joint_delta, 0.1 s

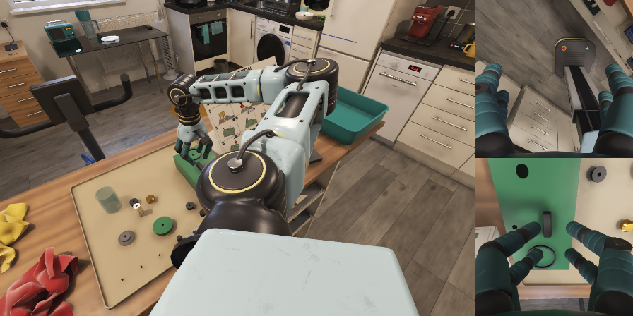R joints 79 118 -93 106 -88 77 122, 255 -580 136, 1 1 -100, 70 72 1, 27, tips 19 -22 131, 19 22 131, -19 22 131, -19 -22 131. L joints 125 68 -94 129 -61 104 -26, 329 226 345, 0 0 -100, 0 -100 0, 112, tips 19 66 131, 19 -66 131, -19 -66 131, -19 66 131. Torso joints 798. Base. Head -83 44. Camera 61 -83 623, 9 -71 -69, -99 -12 0

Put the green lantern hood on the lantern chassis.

R490487451479486441498501t500500500i500500500m500500500r500500500 L499500499501499500500500 B500500500 E501500
